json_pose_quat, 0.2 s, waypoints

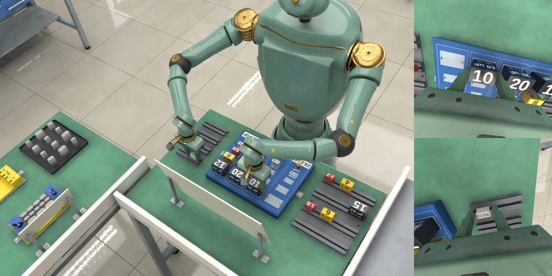R 531 -242 37, -1 0 -100, -6 -100 0, 40. L 544 57 76, -1 0 -100, -6 -100 0, 56. Base. Camera 1229 506 1333, -47 -44 -76, -57 81 -12
{"right": {"position": [0.531, -0.242, 0.037], "rotation": [0.002, -1.000, 0.029, 0.005], "gripper": 0.040}, "left": {"position": [0.544, 0.057, 0.076], "rotation": [0.000, -1.000, 0.029, 0.003], "gripper": 0.056}, "base": [0.000, 0.000, 0.000]}

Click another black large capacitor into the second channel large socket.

{"right": {"position": [0.532, -0.243, 0.032], "rotation": [0.001, -1.000, 0.029, 0.006]}, "left": {"position": [0.544, 0.057, 0.066], "rotation": [-0.001, -1.000, 0.028, 0.002], "gripper": 0.046}}
